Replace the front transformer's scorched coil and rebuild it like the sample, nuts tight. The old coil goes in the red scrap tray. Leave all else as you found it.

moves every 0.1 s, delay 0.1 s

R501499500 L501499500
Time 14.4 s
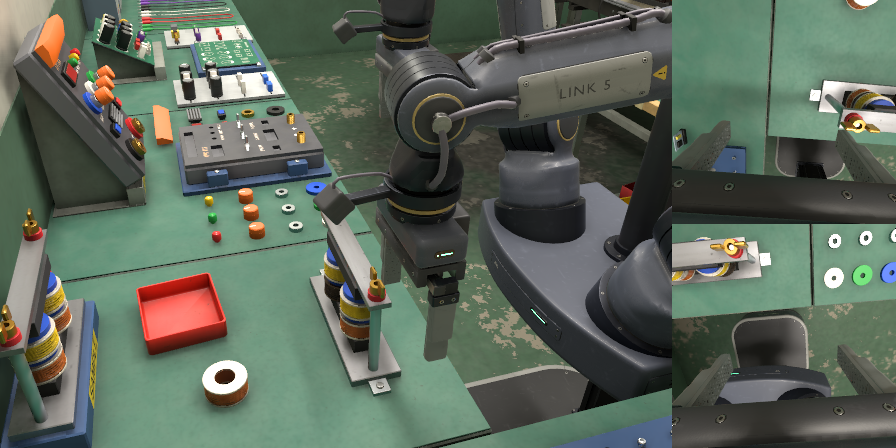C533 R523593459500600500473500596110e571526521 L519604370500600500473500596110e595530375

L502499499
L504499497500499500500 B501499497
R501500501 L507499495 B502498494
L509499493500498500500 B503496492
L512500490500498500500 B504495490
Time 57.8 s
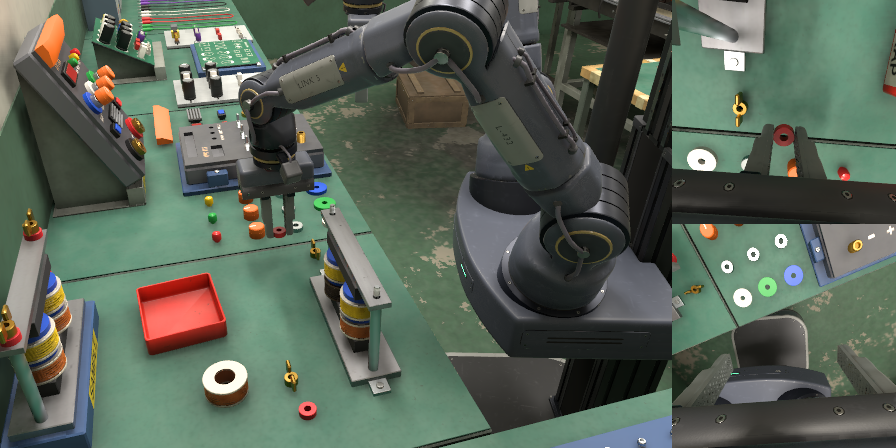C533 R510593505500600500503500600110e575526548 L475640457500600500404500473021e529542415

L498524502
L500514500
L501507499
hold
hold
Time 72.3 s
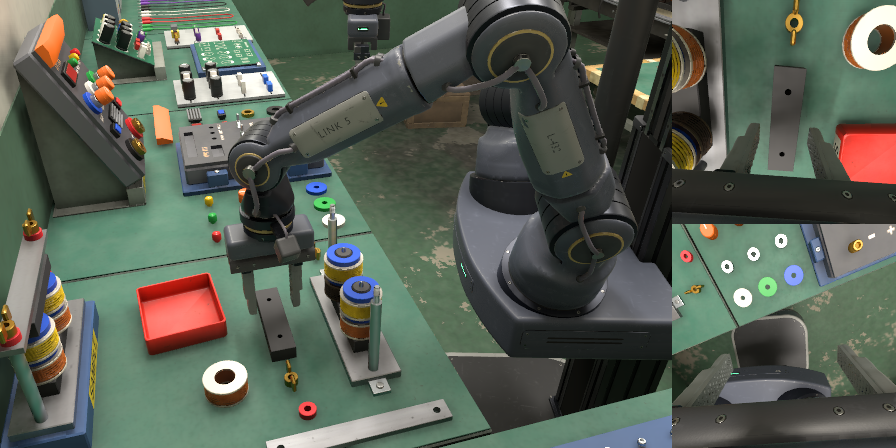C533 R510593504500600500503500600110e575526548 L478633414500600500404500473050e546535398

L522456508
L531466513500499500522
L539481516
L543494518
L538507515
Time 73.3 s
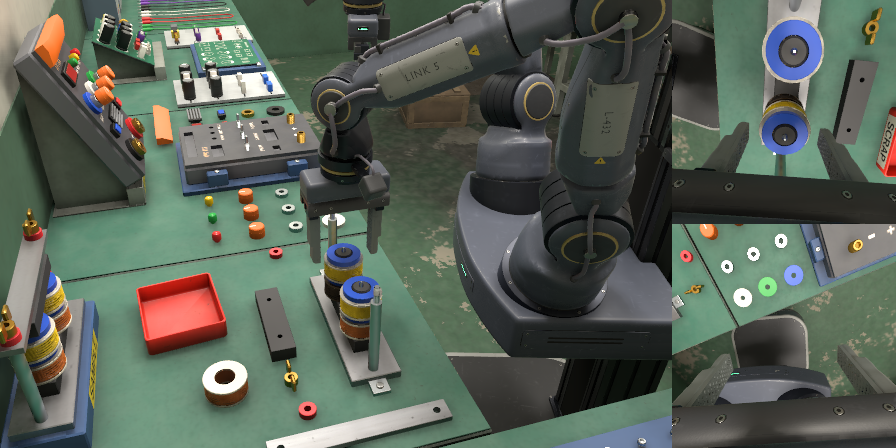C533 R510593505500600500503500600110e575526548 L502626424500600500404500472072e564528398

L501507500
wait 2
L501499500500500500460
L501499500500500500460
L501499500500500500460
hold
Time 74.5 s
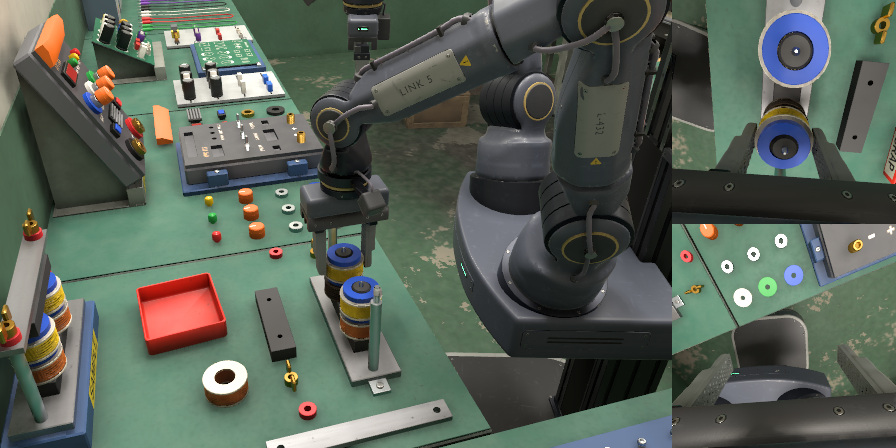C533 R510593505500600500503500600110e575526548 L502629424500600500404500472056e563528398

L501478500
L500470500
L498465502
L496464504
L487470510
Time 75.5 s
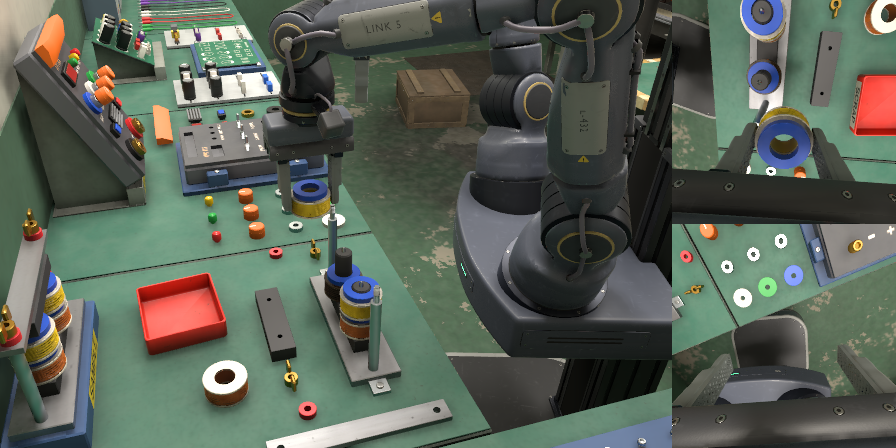C533 R510593505500600500503500600110e575526548 L487607434501600500404501473056e553530403

L474527518
L480534514
L487540510
L491542506
L495542503
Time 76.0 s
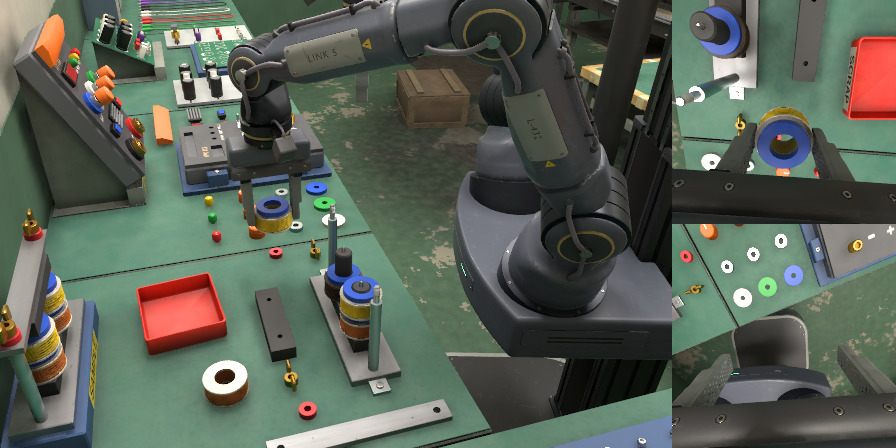C533 R510593505500600500503500600110e575526548 L475625442501600500404501473056e538537409

L498543502
L500538501
L500528501
L500519500
L501512500
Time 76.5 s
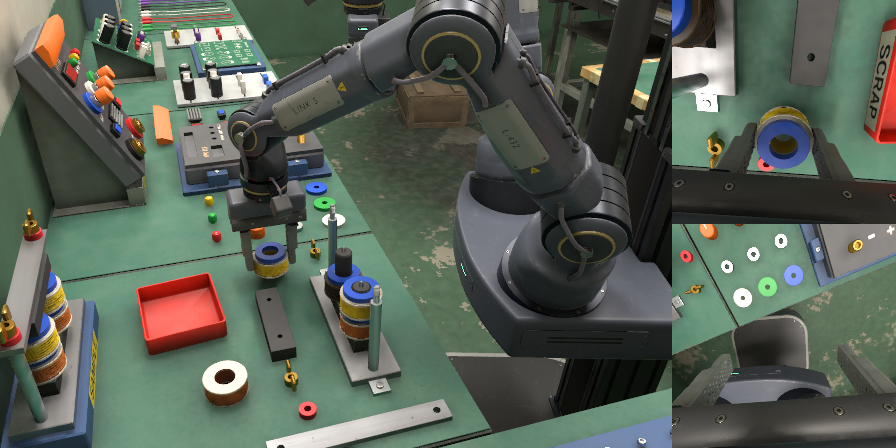C533 R510593505500600500503500600110e575526548 L474644443500600500404500473056e530542411

L501505500e496504498
L501501500
hold
hold
L501499500
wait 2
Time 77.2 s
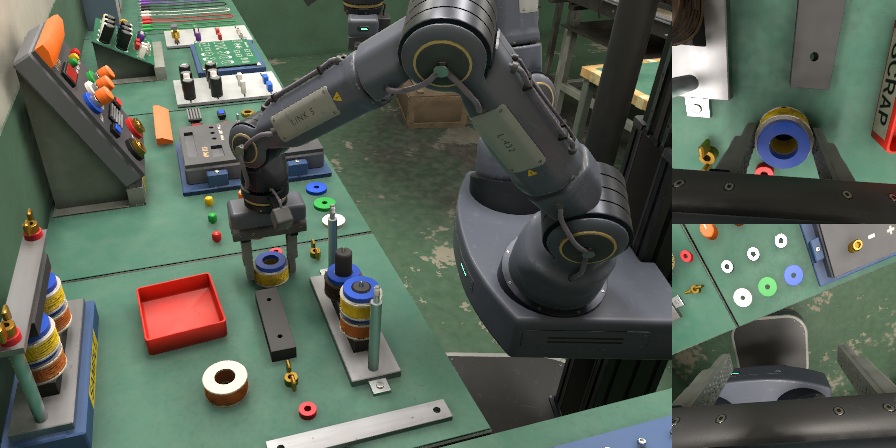C533 R510593505500600500503500600110e575526548 L474646443500600500404500473056e529543411

hold
L501499500500500500517
hold
hold
hold
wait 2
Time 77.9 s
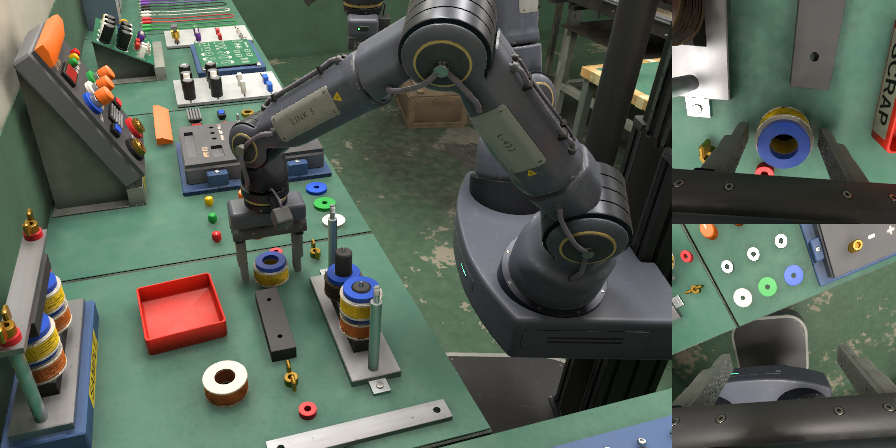C533 R510593505500600500503500600110e575526548 L474646443500600500404500473073e529543411

hold
L501494500
L501485500
L501470500
L501458499
L503450498
L507448496
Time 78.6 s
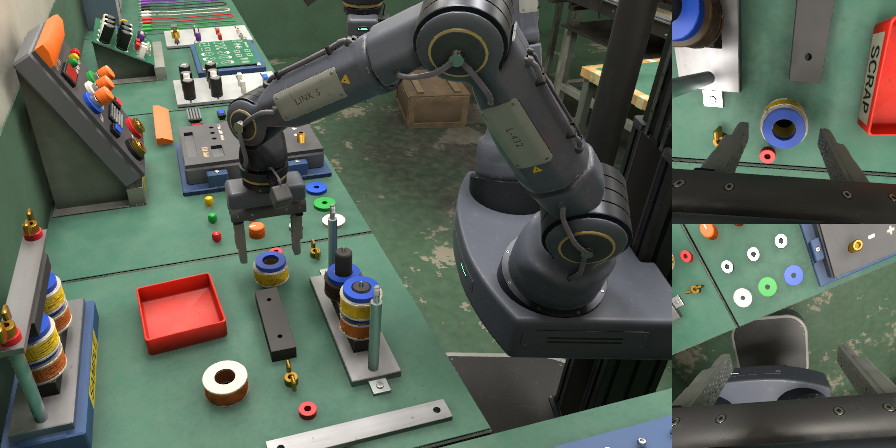C533 R510593505500600500503500600110e575526548 L474632443500600500404500473073e537537409

L512449493
L518453488500500500492
L526464482
L534477477
L539495474
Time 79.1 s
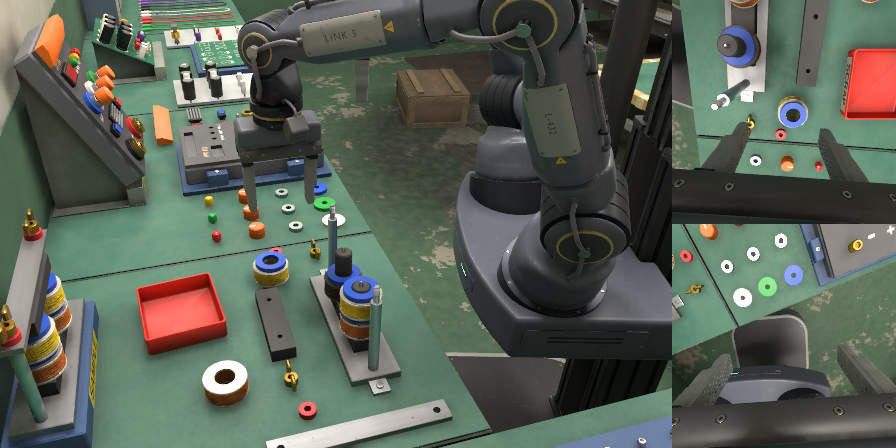C533 R510593505500600500503500600110e575526548 L483609437500600500404500473064e554530403

L541509473
L536526476
L527537482
L518543488
L510542494
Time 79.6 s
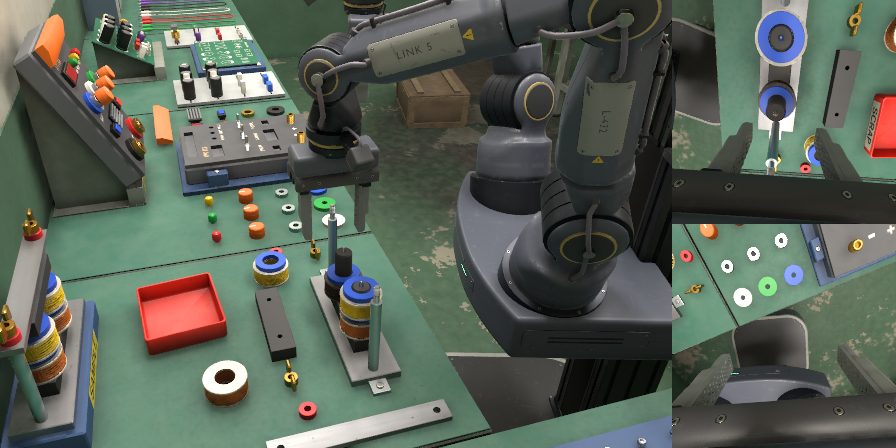C533 R510593505500600500503500600110e575526548 L501620425500600500404500473065e565528398

L505532498
L502521500
L501509500
hold
hold
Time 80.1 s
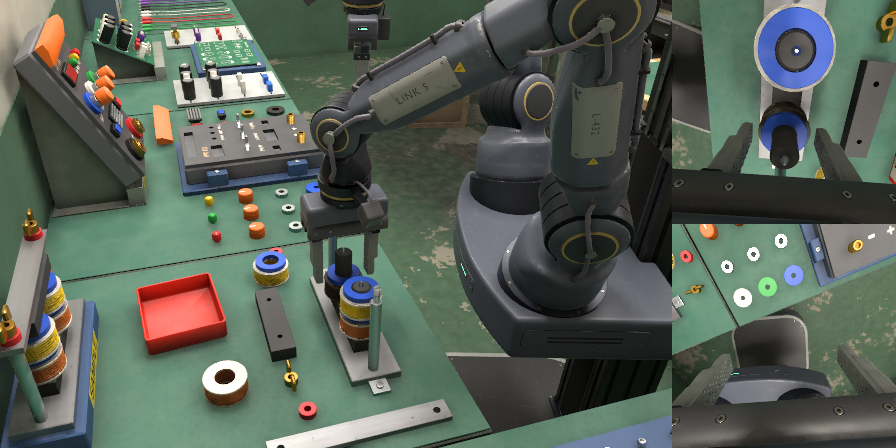C533 R510593505500600500503500600110e575526548 L502633424500600500404500473065e561529399

hold
L501499500500500500460
L501500500500500500460
L501500500500500500460
hold
L501499500500500500460
L500499500500500500490
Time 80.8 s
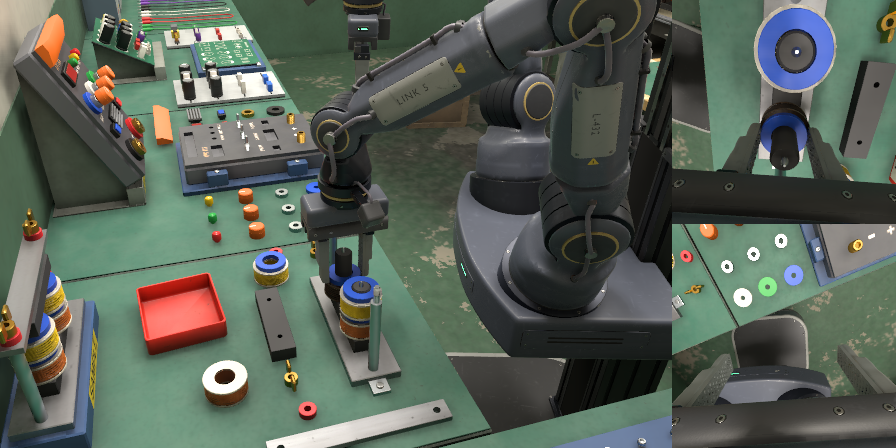C533 R510593505500600500503500600110e575526548 L502633424500600500404500473047e561529399

L500496501500500501490
L501490501500500501490
L501481500500500500500
L501473500
L501471500
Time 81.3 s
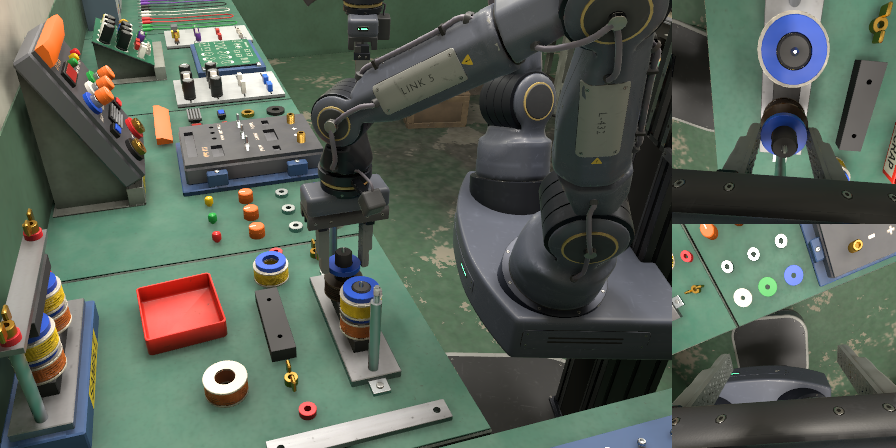C533 R510593505500600500503500600110e575526548 L502626424500600500404500473047e565528398

L501473500
L498479497
L493488493
L486496484
L477502475
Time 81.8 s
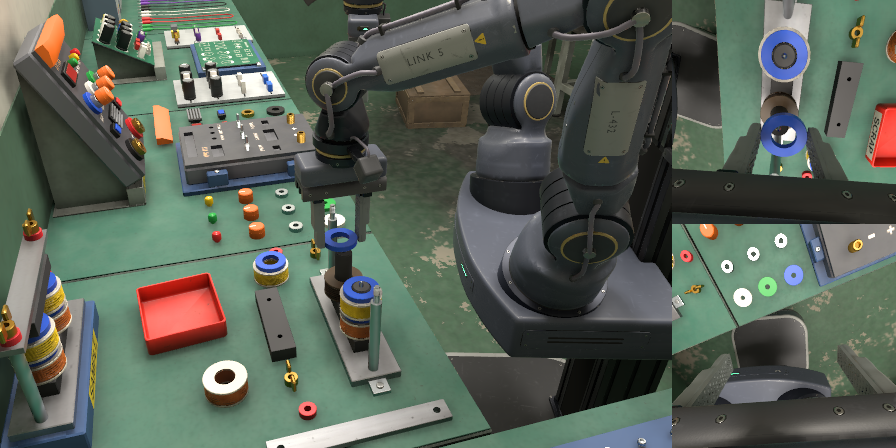C533 R510593505500600500503500600110e575526548 L499617421500600500404500473047e567528398

L470505468
L467507466e475509495
L466508465
L466509464
L466509464
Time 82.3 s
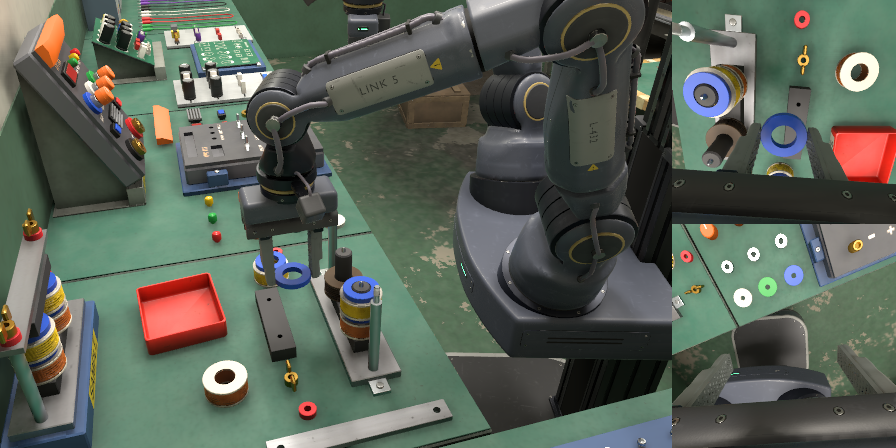C533 R510593504500600500503500600110e575526548 L482621403501600500404501473047e554532395

L466511465
L468513466
L470516468
L478516477
L488515487
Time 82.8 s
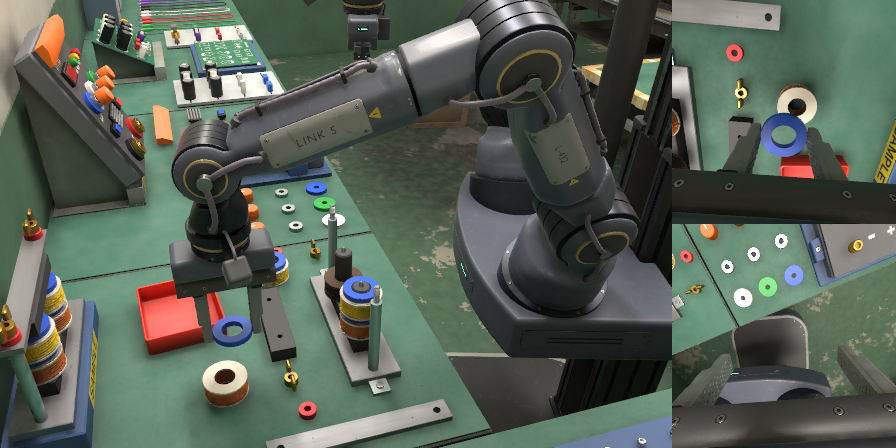C533 R510593504500600500503500600110e575526548 L466629386501600500404501473047e538542392

L495509495
L499504498
hold
hold
hold
L502505501
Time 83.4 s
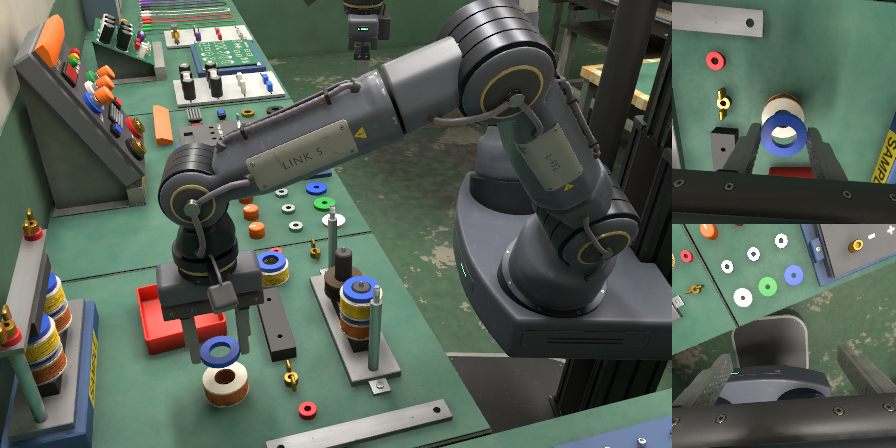C533 R510593504500600500503500600110e575526548 L464632384500600500404500473047e537544392

L502513501
L502519501
L501519501
L501516501
L501510500
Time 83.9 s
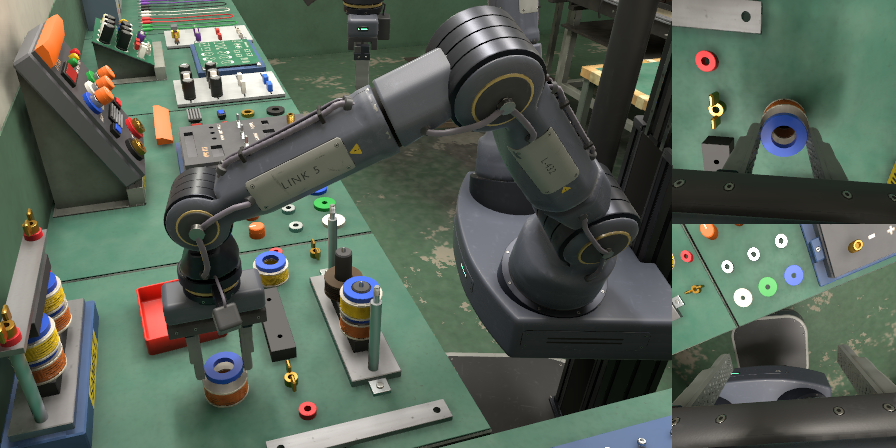C533 R510593504500600500503500600110e575526548 L464640384500600500404500473047e534546391

L500504500
hold
hold
L501500500500500500517
hold
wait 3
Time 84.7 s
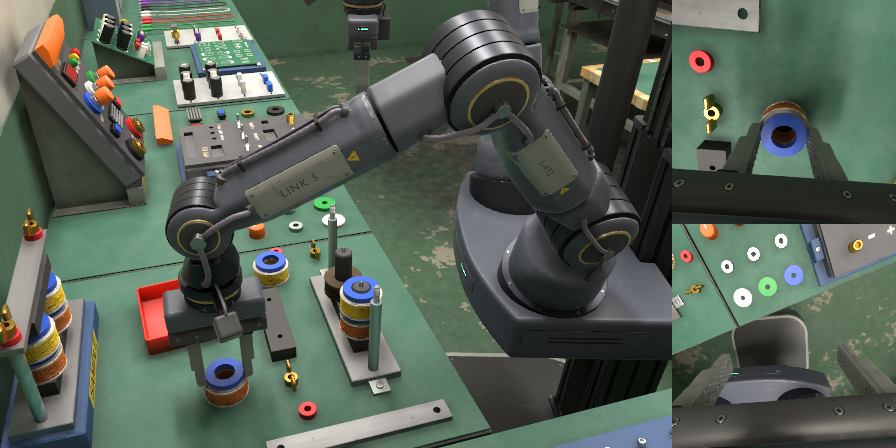C533 R510593504500600500503500600110e575526548 L464642384500600500404500473055e534546391

hold
L501497501
L501491502
L504484504
L512476512
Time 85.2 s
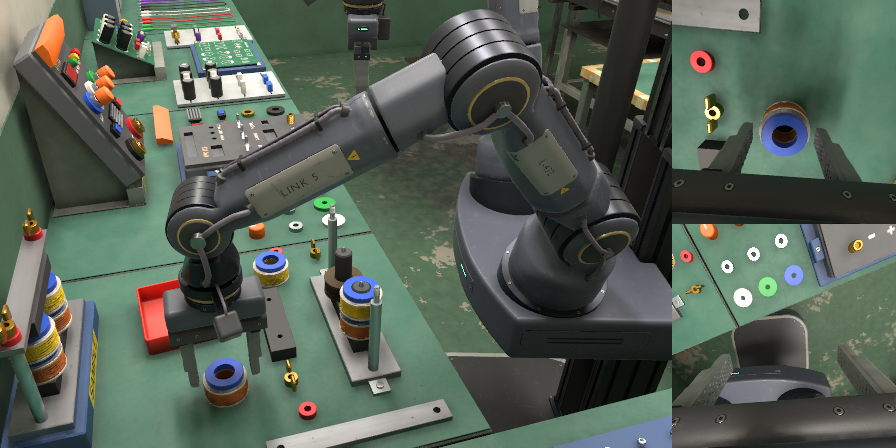C533 R510593504500600500503500600110e575526548 L465640385500600500404500473064e535545391

L522469522500500500508
L529467530
L533468534
L534471535500500500500
L534473534
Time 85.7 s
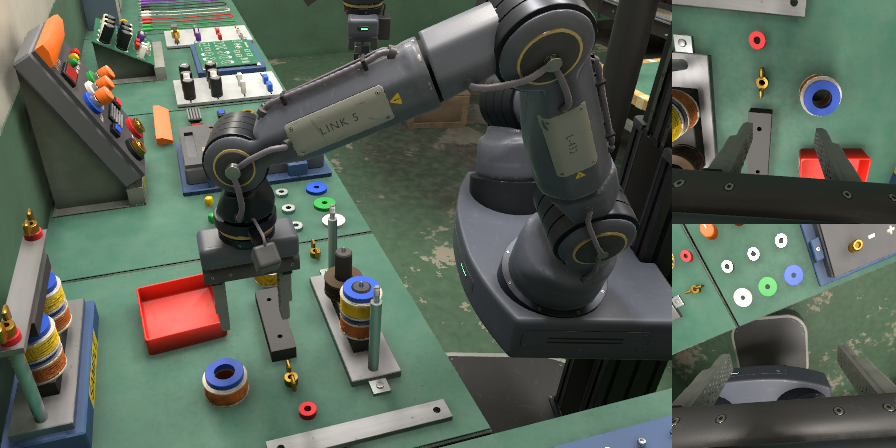C533 R511593505500600500503500600110e575526548 L477624398500600500404500473069e551533396

L536475536
L537480537
L536491537
L533503535
L527522528
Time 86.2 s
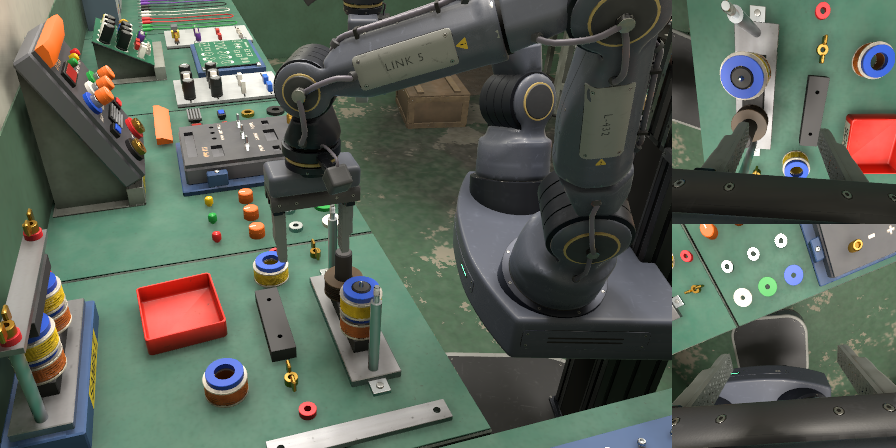C533 R510593505500600500503500600110e575526548 L495616417499600500404499472072e566528398

L519537519
L511541510
L505537504e480505500
L502528501
L501521500
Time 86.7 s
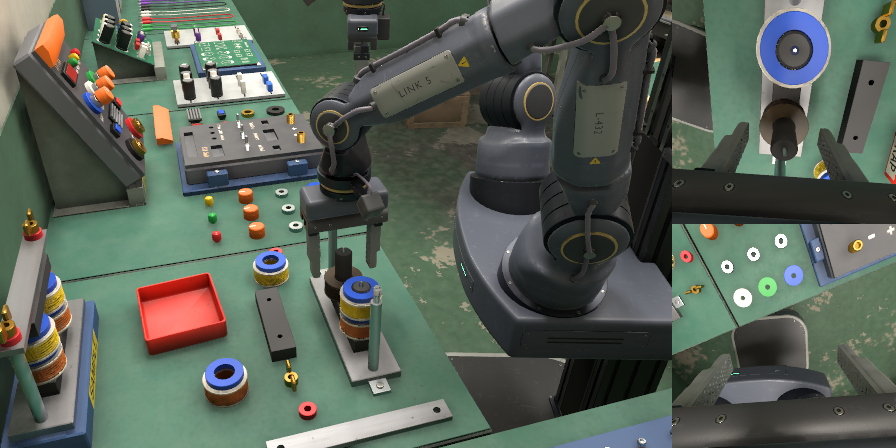C533 R510593505500600500503500600110e575526548 L502634424500600500404500472072e559529398

L501510500
hold
hold
L500499500500500500460
L500500500500500500460
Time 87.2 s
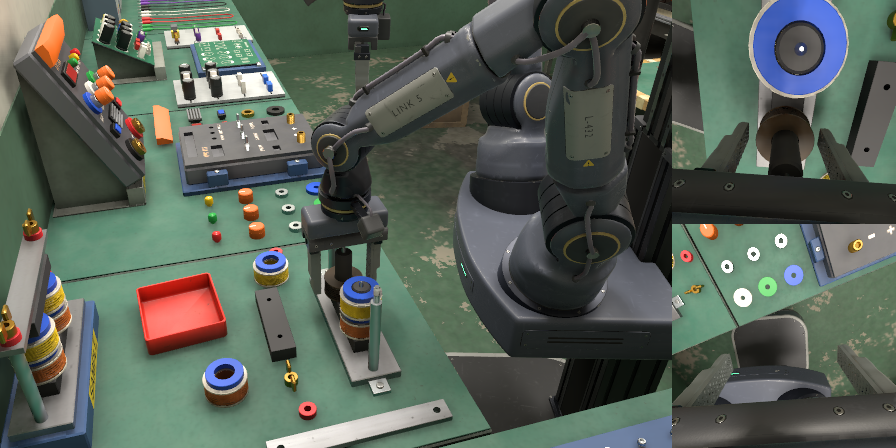C533 R510593505500600500503500600110e575526548 L502638424500600500404500473072e557530399

L501500500500500500460
hold
L501499500500500500460
L501499500500500500490
L501498500500500500490
L500492500500500501490
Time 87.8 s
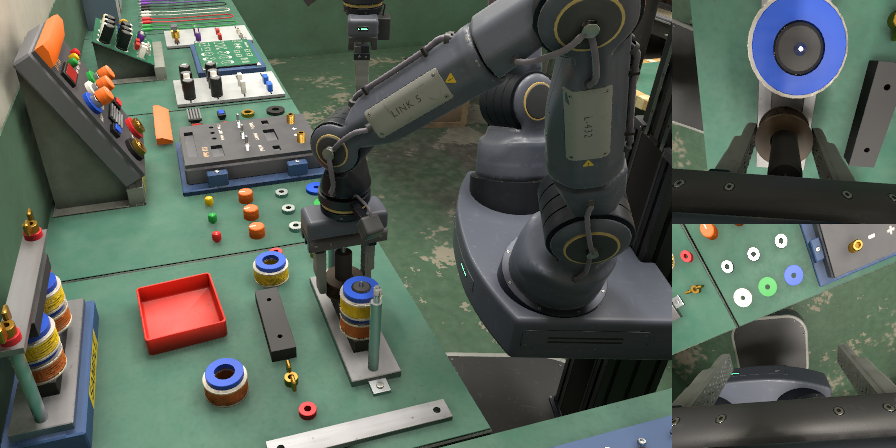C533 R510593505500600500503500600110e575526548 L502638424500600500404500473056e557530399

L500485500
L501476501
L501469500
L501466500
L500466500
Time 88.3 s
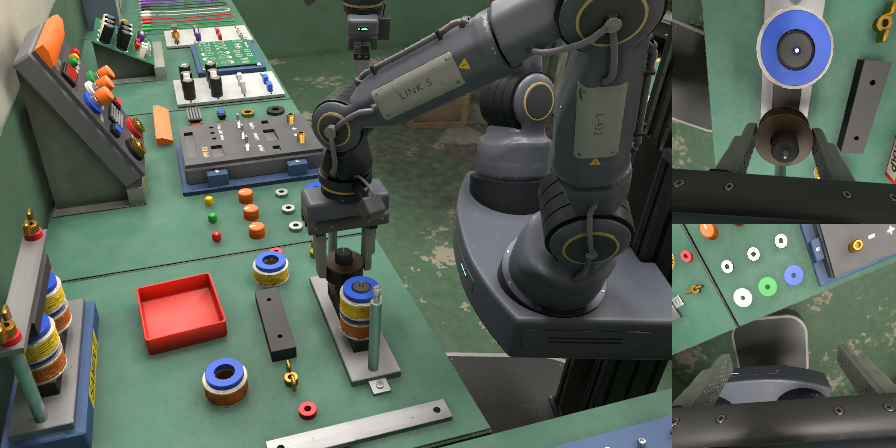C533 R510593505500600500503500600110e575526548 L502627424499600500404499473056e565528398

L500469500
L498473500
L488482499
L476491498500499500500
L463502497500498499500
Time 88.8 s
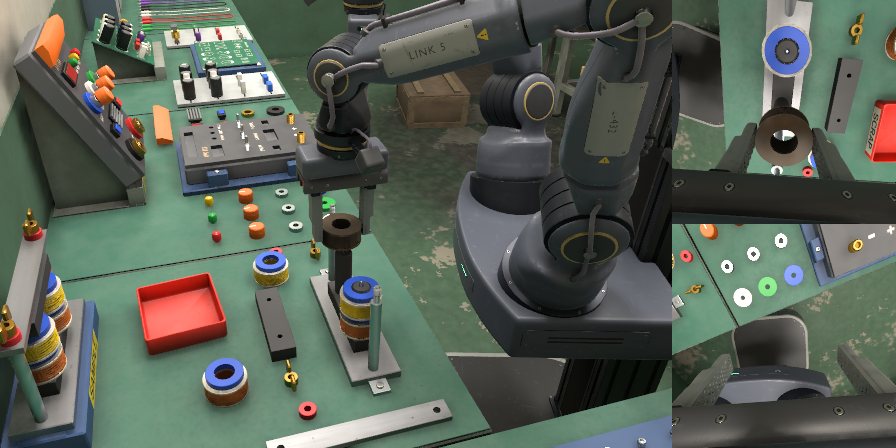C533 R511593505500600500503500600110e575526548 L498614424499600500404500472056e565528398

L455508496500498500500
L452512495
L451513495499498501500
L452515496499498501500
L451516495500498501500e456525506
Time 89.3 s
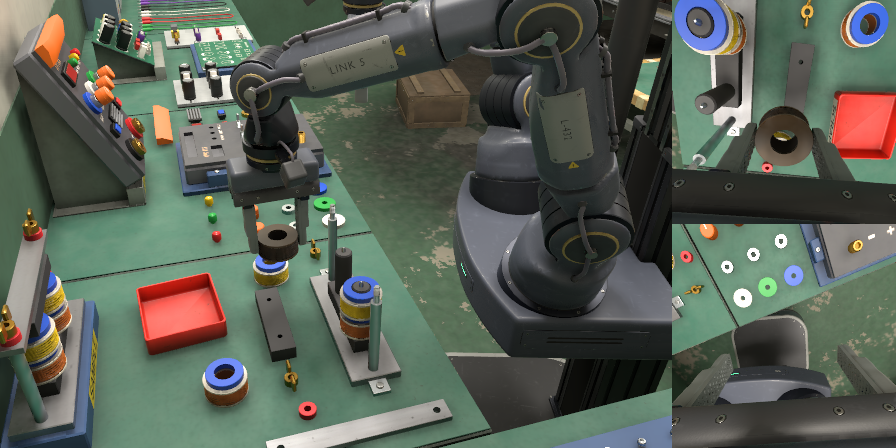C533 R510593504500600500503500600110e575526548 L474620422500600500405500469056e543535402

L452517495500498501500e458528505
L453517495500498501500
L456517496
L460516496500498501500
L471514497
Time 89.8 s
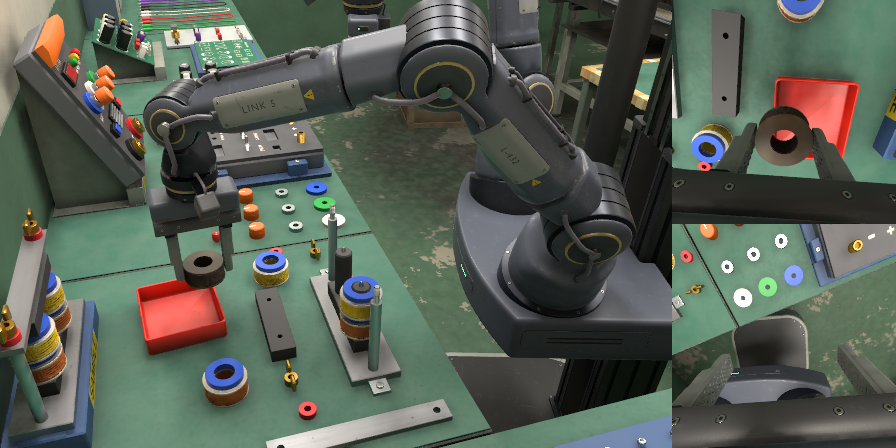C533 R510593505500600500503500600110e575526548 L449629419500600500406500466056e522551406

L484510498
L494504499
L499500500
hold
hold
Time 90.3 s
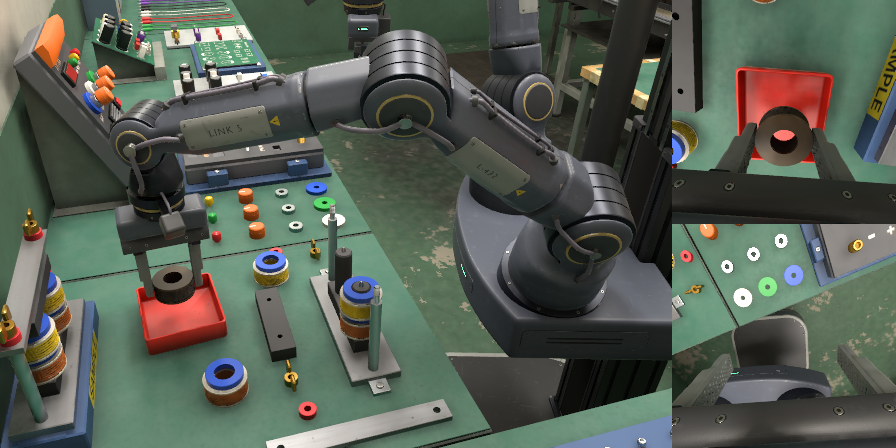C533 R510593505500600500503500600110e575526548 L442633418500600500406500465056e518555407

L502503501500499500500
L503508501
L503515501500499500500
L502519500
L501519500
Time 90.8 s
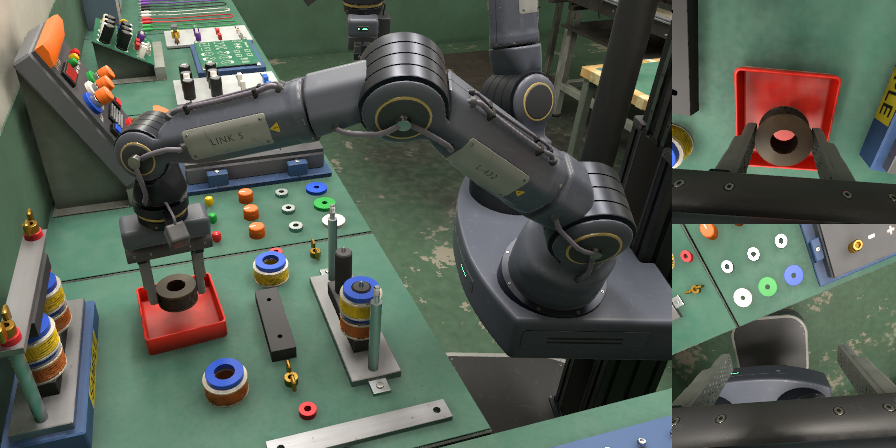C533 R510593505500600500503500600110e575526548 L443640418500600500407500464056e517557407

L501515500
L501511501
L501506500
L501502500
L501500500
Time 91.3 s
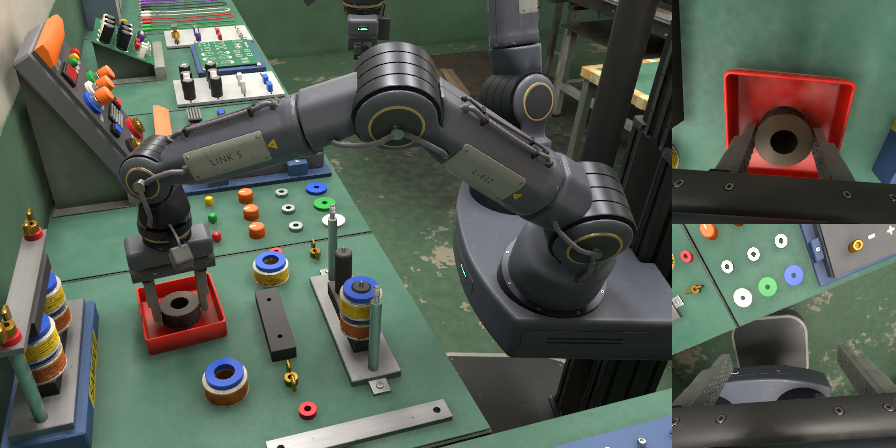C533 R510593505500600500503500600110e575526548 L443645418500600500407500464056e516558407

hold
hold
L501500500500500500511
hold
hold
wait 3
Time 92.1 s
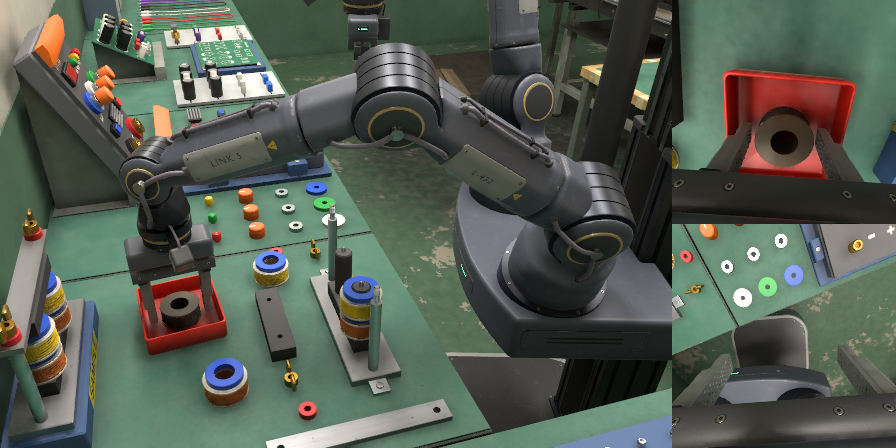C533 R510593505500600500503500600110e575526548 L443646418500600500407500464067e516559407

L501495500
L501488500
L503481497
L507477491500501500500
L513479480500502500500
L521482467500503500500
